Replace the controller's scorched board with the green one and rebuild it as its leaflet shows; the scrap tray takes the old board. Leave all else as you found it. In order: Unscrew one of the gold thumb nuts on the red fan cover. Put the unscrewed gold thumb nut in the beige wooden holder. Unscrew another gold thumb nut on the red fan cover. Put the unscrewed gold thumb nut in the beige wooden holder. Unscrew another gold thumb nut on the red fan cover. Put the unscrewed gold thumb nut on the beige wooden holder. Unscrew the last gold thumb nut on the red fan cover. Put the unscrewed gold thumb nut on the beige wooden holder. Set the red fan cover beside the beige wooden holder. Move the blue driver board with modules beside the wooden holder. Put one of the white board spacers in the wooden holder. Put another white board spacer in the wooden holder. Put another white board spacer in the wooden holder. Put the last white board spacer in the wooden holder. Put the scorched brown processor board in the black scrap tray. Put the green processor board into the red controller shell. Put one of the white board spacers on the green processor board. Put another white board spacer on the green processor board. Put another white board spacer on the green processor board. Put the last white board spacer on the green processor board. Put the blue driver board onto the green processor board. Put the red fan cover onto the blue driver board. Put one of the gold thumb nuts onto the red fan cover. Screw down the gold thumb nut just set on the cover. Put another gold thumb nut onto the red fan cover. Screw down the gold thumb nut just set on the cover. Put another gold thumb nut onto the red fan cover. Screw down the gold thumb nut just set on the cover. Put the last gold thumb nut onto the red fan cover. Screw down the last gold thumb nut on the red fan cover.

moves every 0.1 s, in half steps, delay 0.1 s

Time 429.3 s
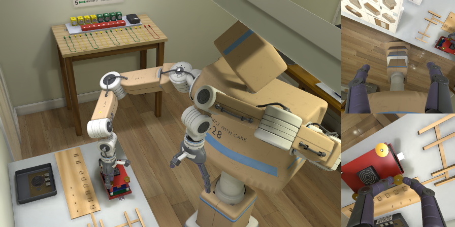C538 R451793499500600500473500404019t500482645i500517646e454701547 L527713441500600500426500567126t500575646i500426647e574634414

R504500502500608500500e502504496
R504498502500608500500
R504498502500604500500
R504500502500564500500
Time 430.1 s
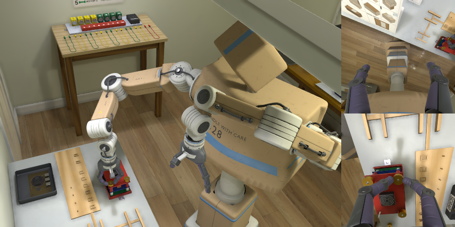C538 R451793499500600500404500473019t500482645i500517646e455703547 L527713441500600500426500567126t500575646i500426647e574634414

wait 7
Rt500509497
R503498500500496500500t500504499i500493498
R504498502500484500500t500499500i500501500
R504498502500448500500t500498500i500502500
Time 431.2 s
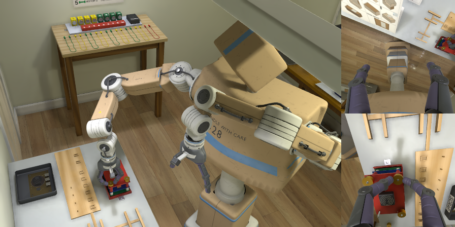C538 R451793499500600500405500468020t500481646i500518646e455702547 L527713441500600500426500567126t500575646i500426647e574634414

R503498500500410500500t500496500i500504500
R503498500500394500500
R504498499500392500500
R504496499500392500500t500500499
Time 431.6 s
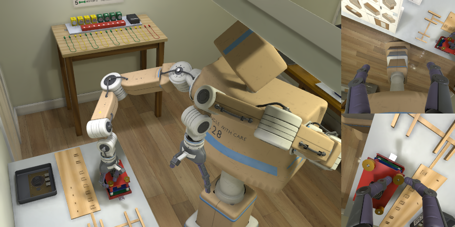C538 R451793499500600500452500412028t500477646i500522646e455702547 L527713441500600500426500567126t500575646i500426647e574634414

R503496500500392500500t500499500i500501500
R503496500500392500500i500502500
R503496500500392500500e495488494
R503496500500390500500i500501500
